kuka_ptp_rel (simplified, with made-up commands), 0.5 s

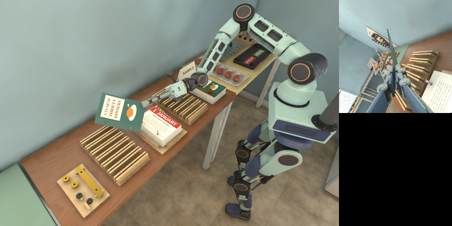R joints 36 70 54 115 131 37 16, 629 272 175, 64 75 -14, 50 -55 -67, 3. Torso joints 430. Base. Camera 317 851 744, 24 -68 -69, -94 -35 2

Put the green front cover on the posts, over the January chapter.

PTP_REL {A1 2.13, A2 10.47, A3 -1.92, A4 13.00, A5 9.17, A6 22.12, A7 -6.54}
GRIP(0.0)
